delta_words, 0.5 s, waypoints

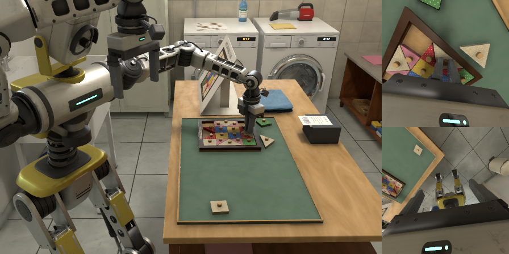R -123 305 771, 0 100 0, -56 0 -83, 110. L 228 700 1276, 0 100 1, 48 0 -88, 12. Base. Camera 743, 0 48 88, 100 1 0

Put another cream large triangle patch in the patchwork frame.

R right 0 L left 1 open 14 B500500500
